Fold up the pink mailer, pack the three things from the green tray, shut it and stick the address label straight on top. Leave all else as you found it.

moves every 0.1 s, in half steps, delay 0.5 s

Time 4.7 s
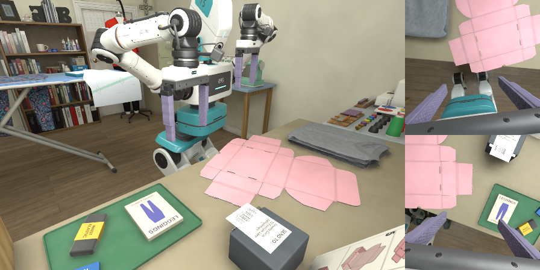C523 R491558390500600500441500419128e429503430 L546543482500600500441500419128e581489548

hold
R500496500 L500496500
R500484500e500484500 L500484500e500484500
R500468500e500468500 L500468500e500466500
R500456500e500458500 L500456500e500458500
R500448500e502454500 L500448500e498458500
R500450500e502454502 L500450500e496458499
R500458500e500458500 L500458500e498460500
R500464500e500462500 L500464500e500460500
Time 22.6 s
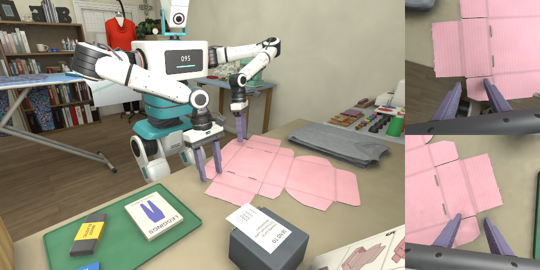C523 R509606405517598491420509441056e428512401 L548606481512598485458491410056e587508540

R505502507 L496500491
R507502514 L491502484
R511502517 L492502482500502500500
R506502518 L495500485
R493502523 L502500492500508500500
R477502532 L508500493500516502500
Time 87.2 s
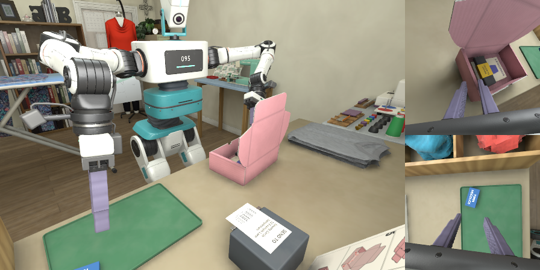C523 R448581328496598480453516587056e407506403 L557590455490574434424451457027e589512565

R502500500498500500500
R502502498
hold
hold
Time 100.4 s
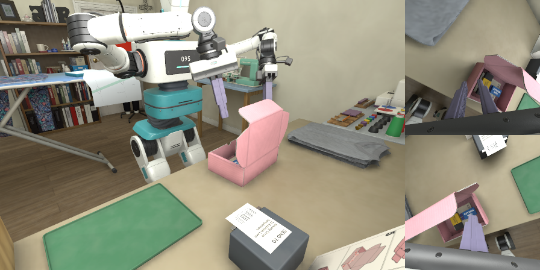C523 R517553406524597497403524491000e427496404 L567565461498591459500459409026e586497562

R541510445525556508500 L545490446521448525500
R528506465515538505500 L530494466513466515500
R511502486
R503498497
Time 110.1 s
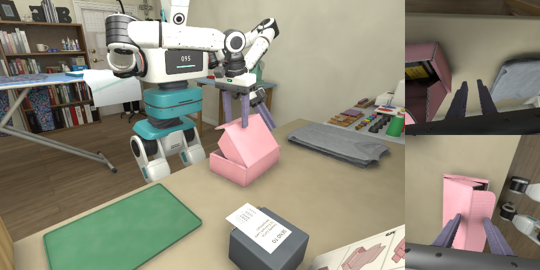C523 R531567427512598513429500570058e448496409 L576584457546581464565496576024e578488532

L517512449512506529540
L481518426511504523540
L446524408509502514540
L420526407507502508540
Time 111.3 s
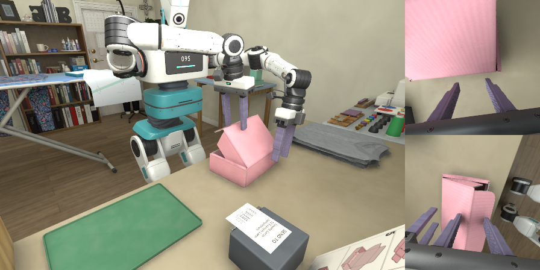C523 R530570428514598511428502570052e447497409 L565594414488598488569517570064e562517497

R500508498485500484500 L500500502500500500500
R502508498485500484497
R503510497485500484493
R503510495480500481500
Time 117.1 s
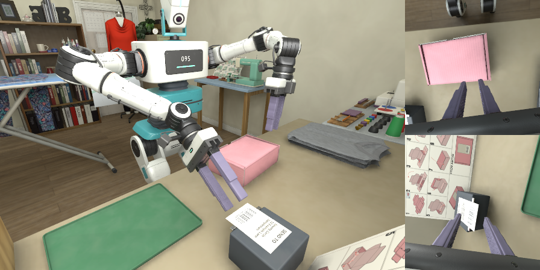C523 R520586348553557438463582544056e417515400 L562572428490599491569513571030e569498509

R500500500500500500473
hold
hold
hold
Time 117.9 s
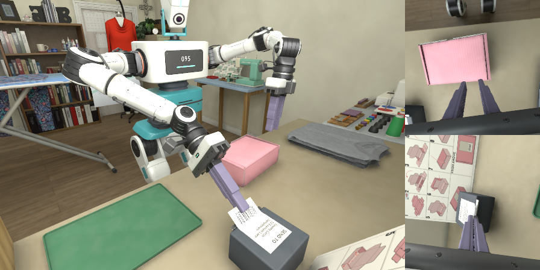C523 R524586343553557438463582544000e422516400 L562572428490599491569513571030e569498509

R471400547e450442512
R464426578500496500500e442458514
R460462608500494500500
R457482620500494500500
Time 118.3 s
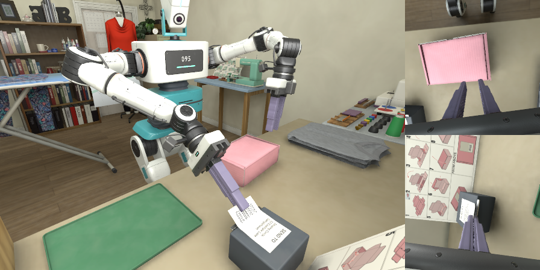C523 R523585344553558438463582544000e421515400 L562572427490599491569513571030e569498509

R458488624500494500500
R468492628500494502500e482496506
R484494628500494502500e512484501
R513500626e566478490
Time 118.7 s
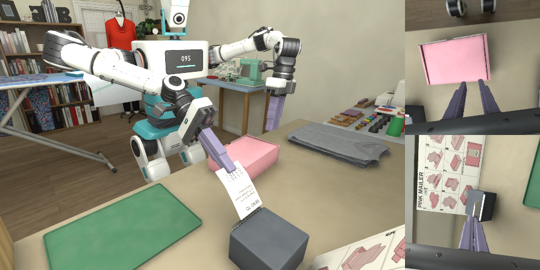C523 R516568358554557439462582543000e410506402 L562572428490599491569514571030e569498509

R541506620502498500500e618480487
R570510610e655484493
R587514599e670494509
R596514593e666504526
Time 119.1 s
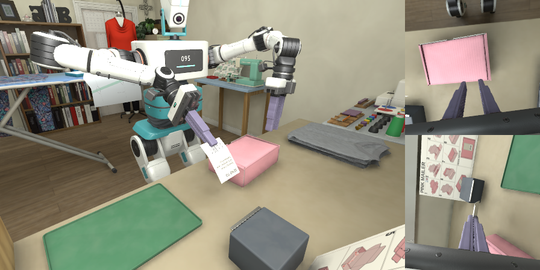C523 R508566382557557441460582541000e400506404 L562572428490599491569513571030e569498509

R590514583e643510538
R556510553
hold
hold
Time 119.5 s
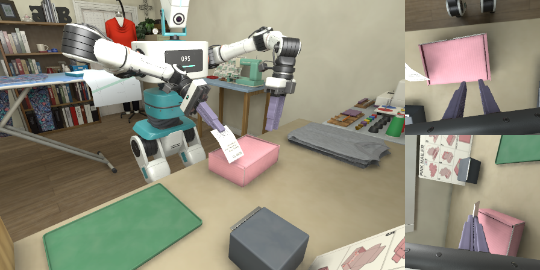C523 R519567411558558442459582541000e423502402 L562572428490599491569513571030e569498509

hold
hold
hold
hold
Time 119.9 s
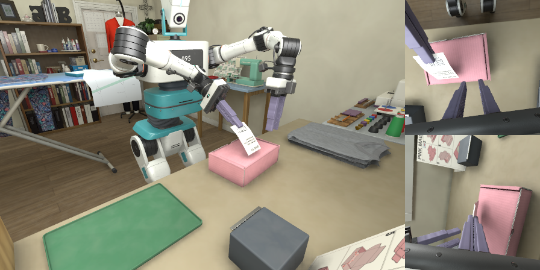C523 R534569425557558442459582541000e452503409 L562572428490599491569513571030e569498509

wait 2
R500518498 L477506485503502497500
R500536500 L454512467506502493500
R492542507 L443516459508500492500
R484536515 L445516461508500490500
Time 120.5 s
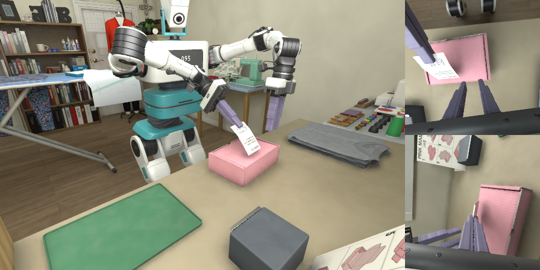C523 R534569425558558442459582541000e452503408 L562572428490599491569513571030e569498509

R484534515 L445516463508502490500
R490534510 L448522466508502492500
R492534508 L467552481
R492530508 L486580497
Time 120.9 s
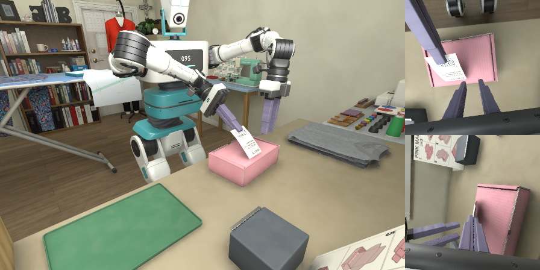C523 R534573425558558442459582541000e453506408 L557573424493599493570510571030e565499504

R495522505 L497566503
R497514503500500500515 L500536502
L502516500
L502514500
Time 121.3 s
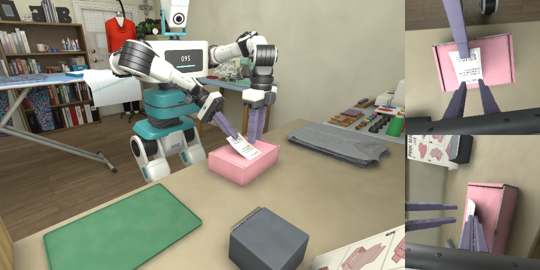C523 R531582428558558442459582541000e455511408 L544579415500600500571500571030e550503491

R500500500
hold
hold
hold
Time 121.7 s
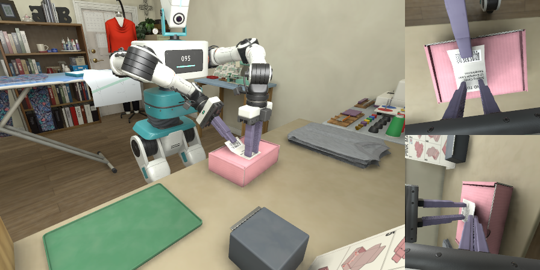C523 R530586429558557442460582541001e457515409 L543590416500600500571500571030e550510489

hold
R460478506505500505540
R421456505512500513540e435450478 L502512500
R412454471518500518540e382436470 L500502502
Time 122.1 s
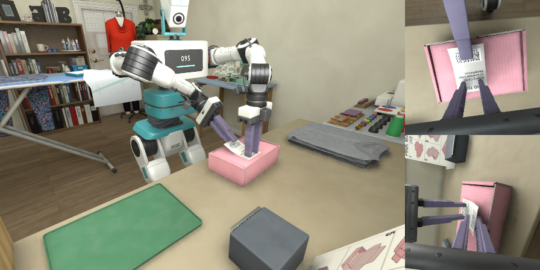C523 R529586429558557442459582541015e457515409 L543590416500600500571500571030e550510489

R419464431523502524540 L494490507
R426474406525502526520 L474488525
R434480398525500526500 L458494542
R439484395525500524500 L468508534
R446486402524500522500 L489518512
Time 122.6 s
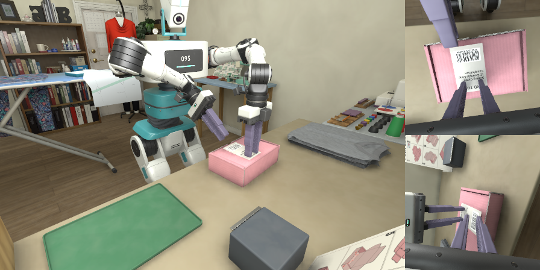C523 R518580429554564446454577545029e450510406 L543590416500600500571500571030e550510489

R466492439513500513500e459500509 L500516500
R488498481e491494504 L500512500
R498502498
R500502500500500502500 L500510500502500500500
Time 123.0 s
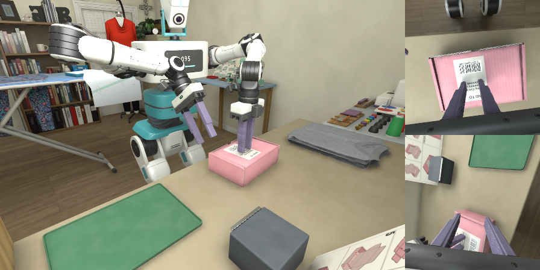C523 R503574408540582459442557558060e414502403 L537589422500600500571500571030e554505493

R500502498 L500500502
L492488508
L474488527
R500500502 L458496542e509468516
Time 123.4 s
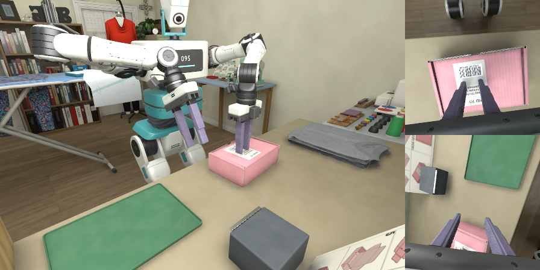C523 R497572398534588467438547563060e402502405 L536590422500600499571500571030e555505493

L468510532
L490516510
L500516500
L500512500
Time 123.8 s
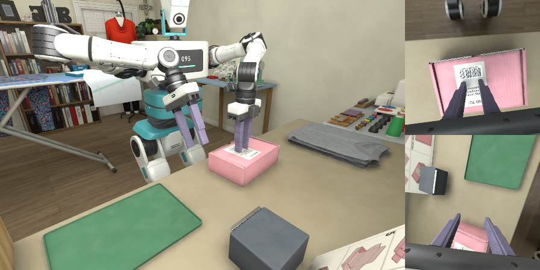C523 R497573397533588467438547563060e402502405 L535589424500600500571500571030e555504494

hold
hold
hold
hold
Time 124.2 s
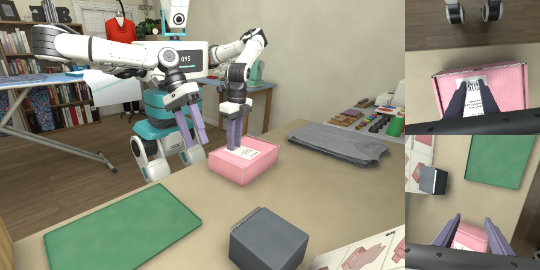C523 R497573398533588467438547563060e402502405 L530591429500600500571500571030e556500496

R500502498
R501502496
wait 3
L505472505502500500530
L514434511
L536426530
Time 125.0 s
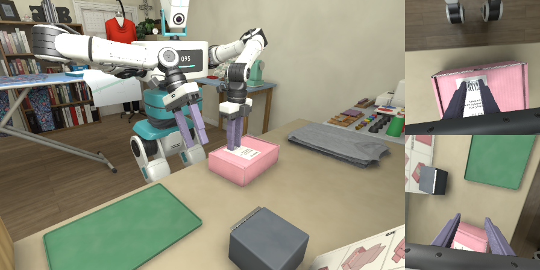C523 R497573398533588467438547563060e402502405 L530591429501600500571500571030e556500496

L556446551
L567458560
L568464562
L568466562
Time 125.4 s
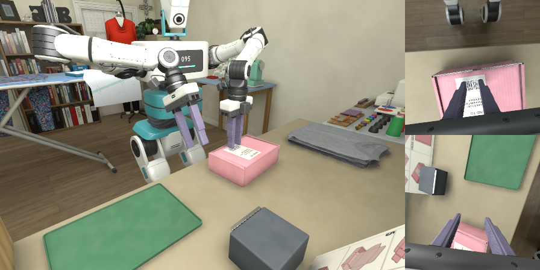C523 R497573397533588467438547563060e402502405 L531586430501600500571499571030e556499496

L570466563
L570466563
L565470559e528486568
L539482537e513488542
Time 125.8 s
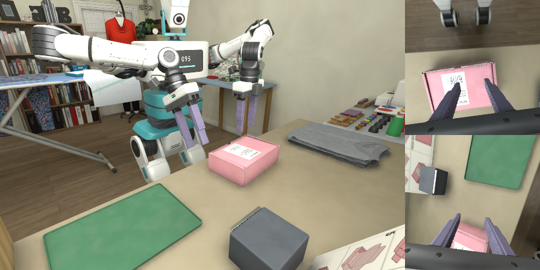C523 R497573397533588467438547563060e402502405 L543574441500600500571500571060e565491508

hold
hold
hold
L500500500
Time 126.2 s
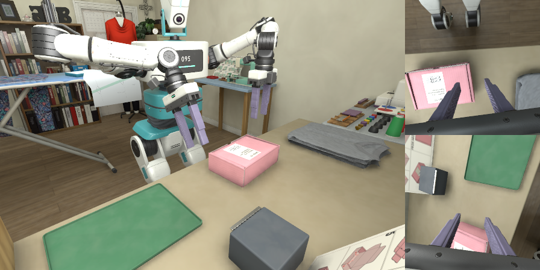C523 R497573397533588467438547563060e402502405 L558567455500600500571500571060e575487525

hold
hold
hold
hold
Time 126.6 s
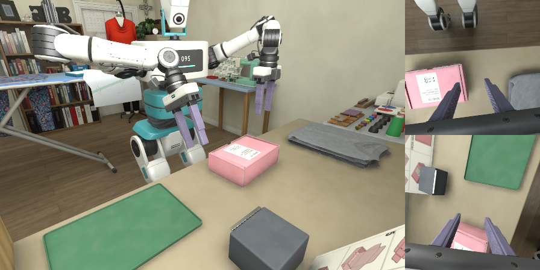C523 R497573397533588467438547563060e402502405 L561565458500600500571500571060e576486530

hold
hold
hold
hold
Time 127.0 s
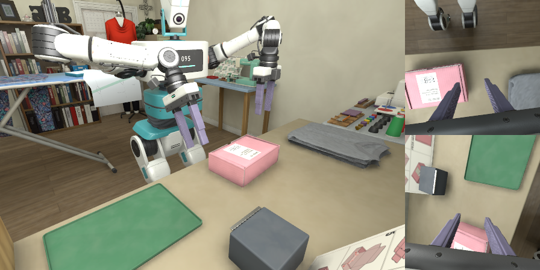C523 R497573397533588467438547563060e402502405 L561565458500600501571499571060e576486530

hold
hold
hold
hold
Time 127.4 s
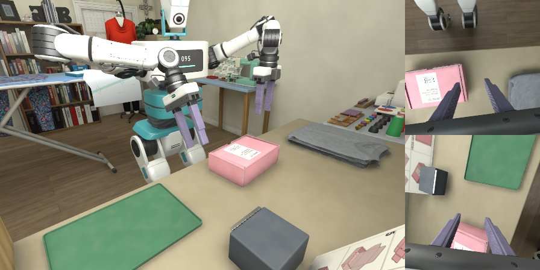C523 R497573397533588467438547563060e402502405 L561565458500600501571499571060e576486530

done
